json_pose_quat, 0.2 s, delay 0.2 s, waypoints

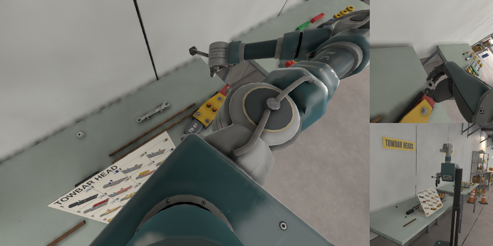R 296 -514 182, -2 0 -100, 32 -95 0, 16, tips 15 30 124, 24 61 125, 5 61 125, -11 43 56, -22 42 51. Base. Head -49 69. Camera 87 -49 727, 24 -27 -93, -76 -65 0
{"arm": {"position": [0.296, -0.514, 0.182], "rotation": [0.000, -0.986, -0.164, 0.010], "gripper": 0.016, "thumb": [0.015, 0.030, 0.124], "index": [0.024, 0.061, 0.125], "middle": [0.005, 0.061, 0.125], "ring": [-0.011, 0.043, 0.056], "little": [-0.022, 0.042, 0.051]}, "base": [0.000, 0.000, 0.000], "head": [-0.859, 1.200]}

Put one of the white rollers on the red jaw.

{"arm": {"position": [0.238, -0.588, 0.139], "rotation": [-0.001, -0.955, -0.297, 0.007], "gripper": 0.002, "thumb": [0.017, 0.052, 0.117], "index": [0.022, 0.050, 0.121], "middle": [0.006, 0.051, 0.120], "ring": [-0.010, 0.043, 0.056], "little": [-0.021, 0.041, 0.051]}, "head": [-0.858, 1.200]}
